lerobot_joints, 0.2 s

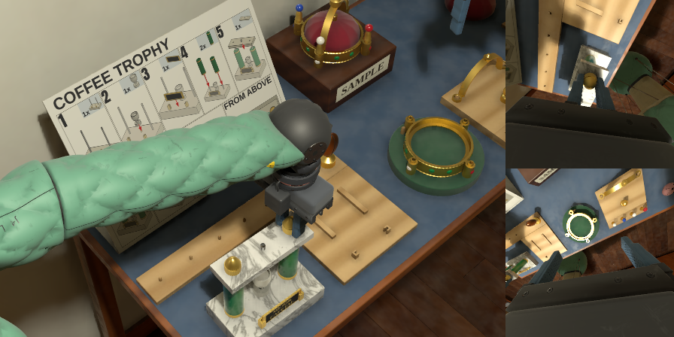R joints 129 62 -110 94 -72 103 -150, 743 -494 1096, 0 0 -100, 0 -100 0, 110. L joints 120 23 -105 115 -66 77 16, 603 -63 955, 0 0 -100, -94 -35 -1, 22. Torso joints 466. Camera 18 292 1935, 56 -28 -78, -44 -90 0
{"right_j1.pos": 129.2, "right_j2.pos": 62.1, "right_j3.pos": -110.5, "right_j4.pos": 93.6, "right_j5.pos": -71.7, "right_j6.pos": 103.2, "right_j7.pos": -149.6, "right_grip.pos": 100, "left_j1.pos": 120.1, "left_j2.pos": 23.5, "left_j3.pos": -104.7, "left_j4.pos": 114.9, "left_j5.pos": -66.2, "left_j6.pos": 77.4, "left_j7.pos": 15.7, "left_grip.pos": 20, "t1.pos": 465.5}

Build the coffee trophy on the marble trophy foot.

{"right_j1.pos": 129.3, "right_j2.pos": 62.1, "right_j3.pos": -110.5, "right_j4.pos": 93.6, "right_j5.pos": -71.7, "right_j6.pos": 103.3, "right_j7.pos": -149.6, "right_grip.pos": 100, "left_j1.pos": 116.9, "left_j2.pos": 24.0, "left_j3.pos": -101.3, "left_j4.pos": 114.9, "left_j5.pos": -68.4, "left_j6.pos": 80.2, "left_j7.pos": -11.2, "left_grip.pos": 0, "t1.pos": 464.9}
